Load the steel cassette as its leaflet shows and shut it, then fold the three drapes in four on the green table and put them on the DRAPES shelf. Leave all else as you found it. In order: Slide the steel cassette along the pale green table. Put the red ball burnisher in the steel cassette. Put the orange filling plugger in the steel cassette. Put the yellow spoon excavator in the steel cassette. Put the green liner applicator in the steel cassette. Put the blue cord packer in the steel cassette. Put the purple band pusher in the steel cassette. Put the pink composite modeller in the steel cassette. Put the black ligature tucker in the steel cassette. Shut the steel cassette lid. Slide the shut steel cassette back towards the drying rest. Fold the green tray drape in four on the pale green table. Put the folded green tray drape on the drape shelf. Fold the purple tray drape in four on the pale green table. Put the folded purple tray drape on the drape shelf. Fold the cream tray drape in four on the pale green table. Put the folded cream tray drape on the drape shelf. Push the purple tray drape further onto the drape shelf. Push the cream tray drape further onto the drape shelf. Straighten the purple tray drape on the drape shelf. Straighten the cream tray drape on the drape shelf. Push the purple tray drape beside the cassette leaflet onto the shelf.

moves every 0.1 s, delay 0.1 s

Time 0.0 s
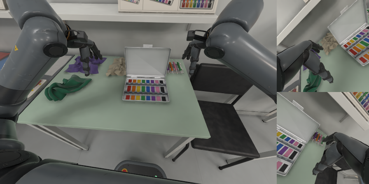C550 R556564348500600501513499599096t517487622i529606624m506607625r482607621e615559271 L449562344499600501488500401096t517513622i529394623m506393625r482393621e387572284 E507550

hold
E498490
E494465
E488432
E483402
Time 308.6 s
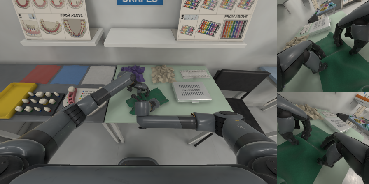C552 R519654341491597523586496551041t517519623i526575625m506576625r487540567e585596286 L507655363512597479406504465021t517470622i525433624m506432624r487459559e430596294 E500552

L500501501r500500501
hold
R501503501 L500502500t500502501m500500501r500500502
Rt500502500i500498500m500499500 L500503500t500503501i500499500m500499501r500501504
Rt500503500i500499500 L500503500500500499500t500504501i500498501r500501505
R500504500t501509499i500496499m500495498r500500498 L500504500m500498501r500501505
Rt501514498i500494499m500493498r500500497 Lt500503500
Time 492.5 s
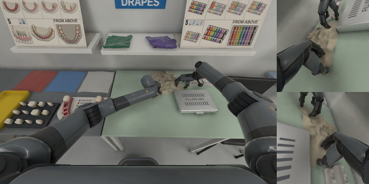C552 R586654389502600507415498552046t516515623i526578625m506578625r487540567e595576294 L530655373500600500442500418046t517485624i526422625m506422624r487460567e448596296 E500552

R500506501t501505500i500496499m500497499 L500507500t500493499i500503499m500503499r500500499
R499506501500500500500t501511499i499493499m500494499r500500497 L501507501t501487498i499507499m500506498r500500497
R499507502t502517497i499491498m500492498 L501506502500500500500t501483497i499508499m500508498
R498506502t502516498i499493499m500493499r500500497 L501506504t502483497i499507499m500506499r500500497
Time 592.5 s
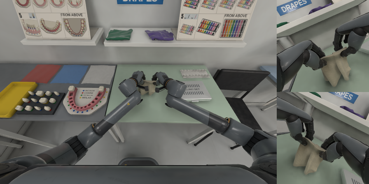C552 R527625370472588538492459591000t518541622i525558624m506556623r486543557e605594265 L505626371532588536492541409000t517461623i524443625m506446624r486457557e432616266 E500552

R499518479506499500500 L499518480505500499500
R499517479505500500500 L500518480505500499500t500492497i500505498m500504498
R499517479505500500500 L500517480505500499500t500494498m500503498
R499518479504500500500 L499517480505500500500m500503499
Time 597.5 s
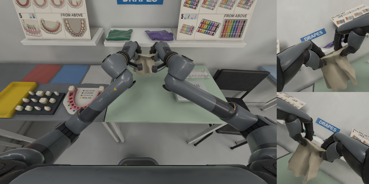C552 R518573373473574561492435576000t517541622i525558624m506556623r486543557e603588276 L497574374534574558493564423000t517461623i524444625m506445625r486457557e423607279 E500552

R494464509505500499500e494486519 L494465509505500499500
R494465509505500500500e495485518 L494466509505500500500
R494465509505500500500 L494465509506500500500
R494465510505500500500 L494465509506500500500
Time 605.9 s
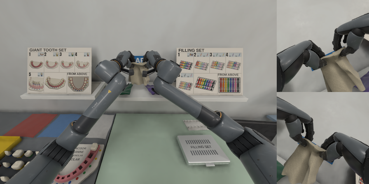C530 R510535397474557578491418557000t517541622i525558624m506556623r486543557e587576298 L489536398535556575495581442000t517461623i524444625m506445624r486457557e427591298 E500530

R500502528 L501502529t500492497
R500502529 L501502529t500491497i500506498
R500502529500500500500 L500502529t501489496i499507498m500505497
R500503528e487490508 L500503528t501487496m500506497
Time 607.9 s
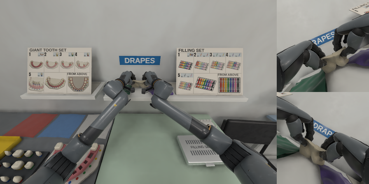C530 R510567403474567570491426567000t517541622i525558624m506556623r486543557e583588294 L489568404535565568494574433000t517461623i524444625m506446625r486457556e429601292 E500530

R500516481496500501500 L500516481497500500500t500490497i499506498m500505498
R500513484497500500500 L499514484497500500500t500492497i500505498m500504498
R500509489 L500510489
R500507492498500500500 L500507492498501501500
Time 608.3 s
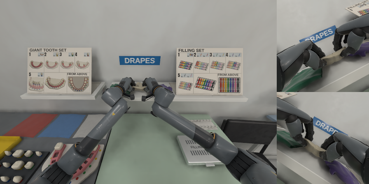C530 R510574395474569567492429570000t517541622i525558624m506556623r486543557e587593290 L489575396535568565494571429000t517461623i524444625m506446625r486457556e427607286 E500530

hold
R499501499 Lt500492498
L500500500
R500500500
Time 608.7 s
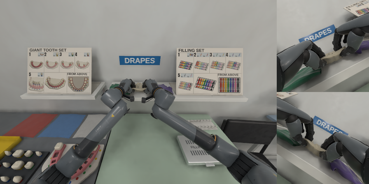C530 R510575394474570566492430571000t517541622i525558624m506556623r486543557e587594288 L489577395535569564493570429000t517461623i524444625m506446625r486457557e426608285 E500530

hold
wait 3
R500501497 L500500497
R500502495 L500501495
R500501494 L500501494
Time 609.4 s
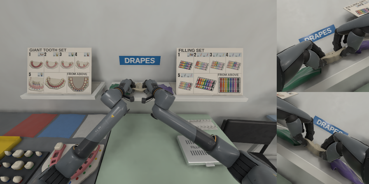C530 R510576393474570566492430571000t517541622i525558624m506556623r486543557e588594288 L489577394535569564493570429000t517461624i524443625m506446625r486457557e426608285 E500530

R500500494 L500500494
R500498495t501506498i500495499m500498499r500499502 L499498495t500497498i500502499m500501499r500501502
R500496496t500498500i500499500m500502500r500499505 L500496496t500500499i500501499m500499499r500503506
R500495496t499487501i501508500m500510501r500497507 L500495495t499508500i501494500m500492500r500501507
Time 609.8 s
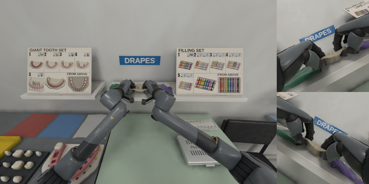C530 R510576391474570566492430571000t517541622i525558624m506556624r487542558e588595287 L489576392535569564493570429000t517461623i524443625m506445625r487458558e425609284 E500530

R500495494t499492501i500503500m500504501r500498507 L500495494t499504500i500498500m500496500r500501506
R500495492t500488501i501508500m500508501r500499505 L500496493t500509501i501493501m500492501r500500505
R500496491t500496501i500503501m500503501r500500503 L500495491t500503500i500498500m500497500
R500496488t500492500i501508500m500508500 L500495488t500508500i501492500m500493500
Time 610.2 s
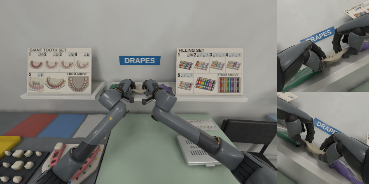C530 R510573388474570566492430571018t517529623i525564624m506564625r487540566e589594287 L489574389535569564493570429013t517468624i525438625m506438625r487459565e425609283 E500530

R499495484t500498500i500502500m500502500 L499495484t500501500i500498500m500499500
R500494480t500493500i501506500m500506500e509499495 L499495480t500506500i501494500m500494500
R500493476t500493500i501506500m500506500e510498494 L499493476t500510500i501491500m500490500
R500492475m500506500 L500491474
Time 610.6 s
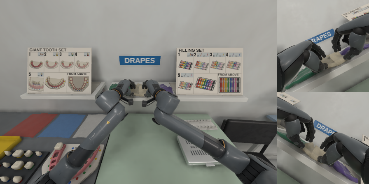C530 R510571380474570567492430571030t517523623i526570625m506570625r487540567e592594285 L489572382535569564493570429024t517473623i525433625m506433625r487459566e423611281 E500530

R500491475 L500491475
R499492478 L500492478
R499493483 L500494482e496501497
R500496490 L500497490e496500499
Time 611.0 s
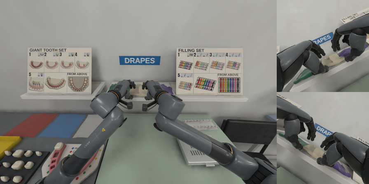C530 R510568370474570567492430571039t517519623i526575624m506575625r487540567e595595282 L489568371535569564493570429040t517482623i526425625m506425625r487459566e422613278 E500530

Le499499500
hold
L500500501
hold
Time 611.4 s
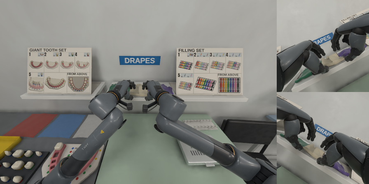C530 R510567368474570566492430571039t517519623i526575624m506575625r487540567e595595282 L489568370535569564493570429040t517482623i526425625m506425625r487459566e421613277 E500530

hold
R501498501500501499500t500501500m500499500 L496500497
R504496503499503498500t500503500i500498500m500498500 L492501494
R506494505497505497500t501505500m500498499 L488502491
R508492507496507497500t500502500m500498500 L484502488500499499500
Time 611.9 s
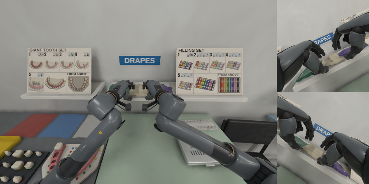C530 R511567369476571566492431572038t517520623i526574624m506574625r487540567e595594283 L487568369535569564493570429040t517482623i526425625m506425625r487459566e419613276 E500530

R510490509495509496500m500499500 L480502485
R512488511495511494500t500504500i500498500m500497500r500500499 L477503483500500500500
R512488511494512494500t500501500m500498500r500501500 L476504482
R512488511494511494500t500504500i500496500m500495500r500500501 L475504482
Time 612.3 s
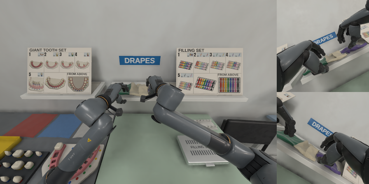C530 R516563373489577563498436577033t517522623i526572624m506572625r487540566e592588289 L479569362535568564494570429040t517482623i526425625m506425625r487459566e414615268 E500530

R512489513494511494500t500504500i500496500m500495500r500500501 L475504481499500501500
R512491513495511494500i500496500m500495500e490481515 L478505482
R508495509497508496500t500504500i500496500m500495500 L485504487498499501500
R504497506498505498500t500503500i500496500 L492503493498499501500
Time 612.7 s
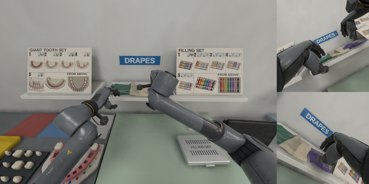C530 R521559378506582556506443582023t517527623i525568624m506566625r487540567e587580296 L469571354534569564493569428040t517482623i526425625m506425625r487459566e406617257 E500530

R503499505498503499500t500501500i500498500m500499500 L496502495499499502500
R503499504499502499500t500504499i500498499m500498499r500500499 L496502496499499502500
R502499503499502499500t500501500i500498500m500499500 L496502495e494496495
R501499503499503498500t500503500i500499500m500498500 L496501495499500501500e503503496
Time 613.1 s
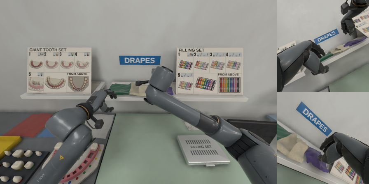C530 R523558380511584554509445583017t517530623i525564624m506563624r487540567e585578298 L466572351532571563493568427040t517482623i526425625m506425625r487459566e404616255 E500530

R502499504499503498500t501508498i500496500m500496499r500500498 L495499496500499501500e542524498
R503499504499502499500t500500501i500499500m500501500r500500501 L495500497499499501500e581537499
R504498504498502499500t500502500i500499500m500499500r500500501 L497502496498499502500e601529498
R505498505498503499500t499498501i500499500m500501501 L497503495e607513498
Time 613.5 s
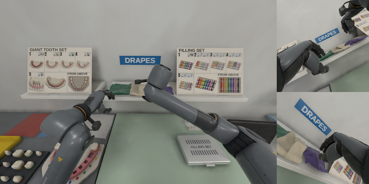C530 R524557382515584552511447584009t518535622i525561624m506560624r487540565e584576299 L464573350530572562493567426040t517482623i526425625m506425625r487459566e422625253 E500530

R503499506498504498500t500504499i500498500m500497500r500500499 L497503495498500502500e586500499
R502499507498505497500t500499500i500500501m500500501r500500499 Le542496501
R502498507498505498500m500501500r500500501
R502498506498504498500m500501500r500500501
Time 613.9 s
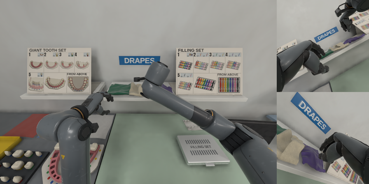C530 R526557384520586548515449585008t517535623i525560624m506560625r487540566e581574301 L462574348529574560491565424040t517482623i526425625m506425625r487459566e454628252 E500530

R501498504i500499500 L500500500
hold
hold
hold
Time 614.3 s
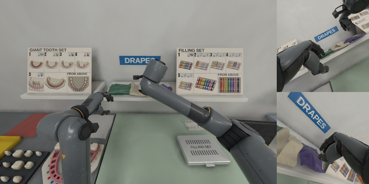C530 R527557386523586545517451585011t517533623i525561625m506561625r487540567e579572302 L462574348529575560491565424040t517482623i526425625m506425625r487459566e455627252 E500530

R502501504499502499500t500502500i500496499m500497500 L500499502e496500502
R504501509498504498500t500504500i499494499m500495500 L501498505e491500505
R506502514498505498500m500495500 L503498508e489500508
R508503519497506497500t500504500i500496500m500495500 L503497510e488499510
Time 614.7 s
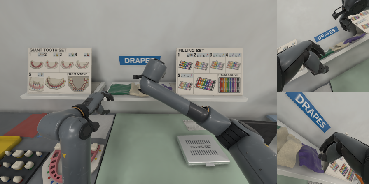C530 R528557388525586543519452585007t517535623i524557624m506558625r487540567e578571303 L463574349529575560491565424040t517482623i526425625m506425625r487459566e453628253 E500530

R510503524496508496500t500503500i500496500m500495500 L504495513e485497513
R512504528495509495500t500503500m500496500 L504494515e480496515
R512505529495509495500t500504500 L504493515e478495516
R512505530496509496500i500499500 L504492515e478494517
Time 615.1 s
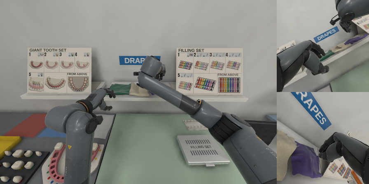C530 R532558397535587534526456586000t517539623i524552624m506552625r487540567e572566306 L464572354528575560491564424040t517482623i526425625m506425625r487459566e446626259 E500530

R512507529497507497500t500503499i500498499m500498499r500500499 L505491513e479492517
R513509527498505497500t501509497i500494498m500495498r500500497 L504490512e479491517
R512511526 L504488511e479489518
R512513526t500502499i500497499m500499499r500500497 L503487510e481488517
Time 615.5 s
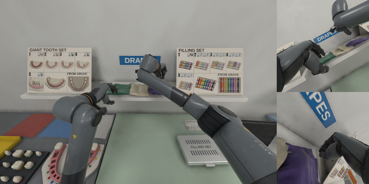C530 R538561410543587524534460585000t517541623i524552624m506550624r487540566e562560309 L466568360529575560491564424040t517482623i526425625m506425625r487459566e437623267 E500530

R510512523501500500500r500500497 L502488508e489489514
R508510518r500500497 L502490506
R506507513i500498500r500501498 L501492504
R504505509m500499500 L501494503
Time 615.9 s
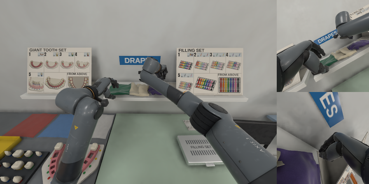C530 R542567419543587524534460585000t517540623i524551624m506550624r487540562e555558309 L467563364529575560491565424040t517482623i526425625m506425625r487459566e432619273 E500530

R502503505
L500499500
Ri500498499
hold
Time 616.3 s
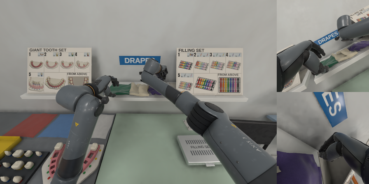C530 R543568422543587524534459585000t517540623i524551625m506550624r487541561e553558309 L467561365529574560491565424040t517482623i526425625m506425625r487459566e432618275 E500530

hold
R501502501501500500500
R501505502502499500500
R501508502503499501500
R502510502504499501500
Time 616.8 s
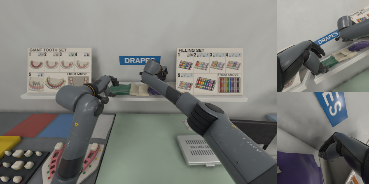C530 R544569423543586526534458584000t517540623i524551625m506550624r487541561e554559309 L467561365529574560491565424040t517482623i526425625m506425625r487459566e432618275 E500530

R502510503504499501500
R503510503504499501500
R502508503503499500500
R501506502502499500500
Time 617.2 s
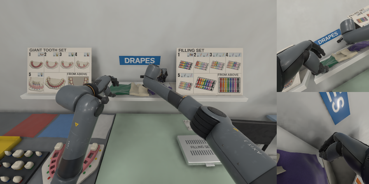C530 R544573424541585532533453582000t517540623i524551625m506550624r487541561e557563309 L467561365529574560491565424040t517482623i526425625m506425625r487459566e432618275 E500530

R500503501
hold
R500500499
hold
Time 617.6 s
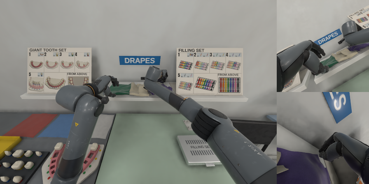C530 R545575425541585534532452581000t517540623i524551625m506550624r487541561e558564309 L467561365529574560491565424040t517482623i526425625m506425625r487459566e432618275 E500530

hold
hold
R500501500501500500500
R500503500
R500504500
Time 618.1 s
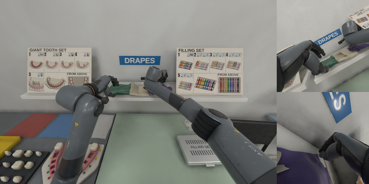C530 R545575425541585534532451581000t517540623i524551625m506550624r487541561e559564309 L467561365529574560491565424040t517482623i526425625m506425625r487459566e432618275 E500530

R500504500
R500504500
R500503500
R500503500
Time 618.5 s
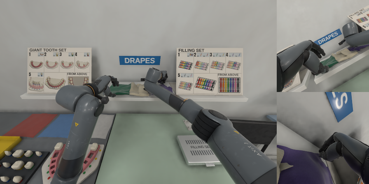C530 R545577425541584534533451581000t517540623i524551625m506550624r487541561e559565309 L467561365529574560491565424040t517482623i526425625m506425625r487459566e432618275 E500530

R500503500
R499503500
R499503500
R500503500t501506499i500497499m500498499
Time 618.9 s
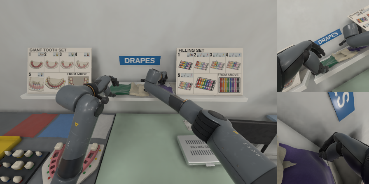C530 R545578425541584534533451581000t517540623i524551625m506550624r487541561e558566308 L467561365529574560491565424040t517482623i526425625m506425625r487459566e432618275 E500530

R500504500t502512496i499494497m500495497
R500500500t502516494i499491496m500493496r500501498
R500499501r500501497
Rm500493497
